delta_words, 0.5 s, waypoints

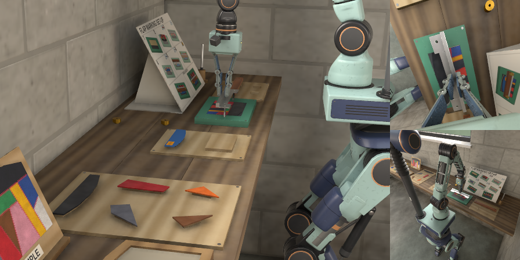R 99 448 1882, -1 100 0, -98 -1 18, 9. Base. Camera 525, 1 30 96, 100 -2 0

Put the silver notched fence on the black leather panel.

R down 25 away 1 tipaway 0 close 9 B500500500
